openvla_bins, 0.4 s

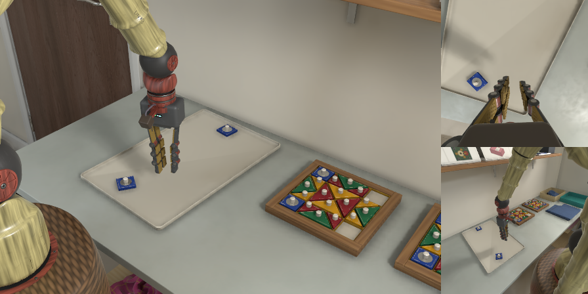R -131 40 1267, 1 83 56, 95 16 -26, 23. Base. Camera 832, 1 -83 -56

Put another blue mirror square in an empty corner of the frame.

62 130 147 127 145 141 45 128 128 128
